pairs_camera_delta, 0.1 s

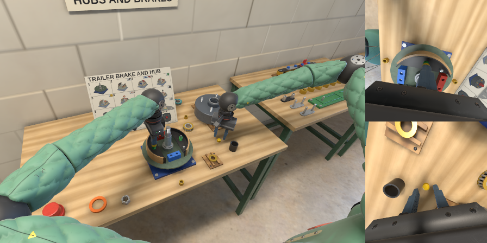R 188 71 1024, -6 75 66, -92 -30 25, 36. L -121 84 854, -6 75 66, -44 -61 66, 0. Base. Camera 757, 6 -75 -66

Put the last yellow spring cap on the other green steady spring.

R: position x=+0 y=+0 z=+0 rotation rx=+0.0 ry=+0.0 rz=+0.0 | L: position x=+0 y=+12 z=+10 rotation rx=-0.4 ry=+0.2 rz=-0.2 | base forward=+0 left=+0 turn_left=+0.0
